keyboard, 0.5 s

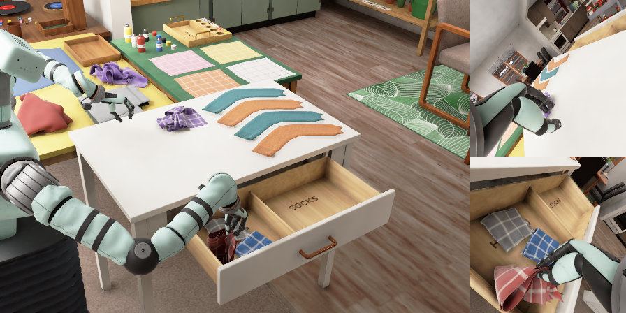R 10 1019 1138, -23 96 -15, 81 28 52, 0, tips 14 32 105, 23 41 105, 3 39 105. L -376 892 1599, 25 96 8, -92 26 -30, 23, tips 13 -22 105, 18 -57 105, 3 -57 105. Base. Camera 1853, 1 55 84, 100 -2 0

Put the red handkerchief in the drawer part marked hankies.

R> d25 f11 w16 k1 j1 L> x1
